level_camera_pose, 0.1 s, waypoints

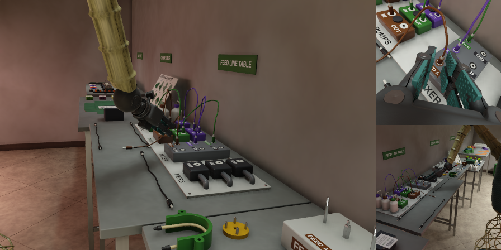R -69 261 1099, 48 55 68, 82 0 -58, 20. Camera 378, 1 22 98, 100 -4 0
R483565525548555568582500442020

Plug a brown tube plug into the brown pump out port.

R470565535545580539565500424020
